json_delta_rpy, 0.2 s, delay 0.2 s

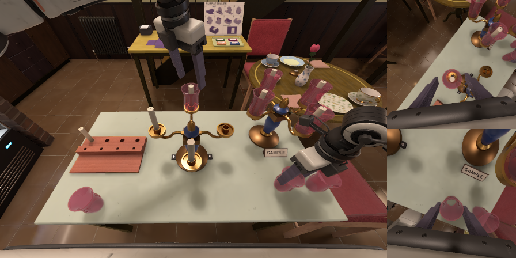R 323 -327 94, 0 0 -100, 26 -96 0, 68. L 564 8 309, 18 -18 -97, -70 -71 0, 83. Base. Head 0 50. Camera 148 0 552, 64 0 -77, 0 -100 0

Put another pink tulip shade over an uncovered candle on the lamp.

{"right": {"position": {"x": 1.2, "y": 27.6, "z": 33.8}, "grip": 0.50}, "left": {"position": {"x": -3.2, "y": 31.1, "z": 1.0}, "rotation": {"roll": 0.1, "pitch": 0.3, "yaw": 0.0}, "grip": 0.34}}
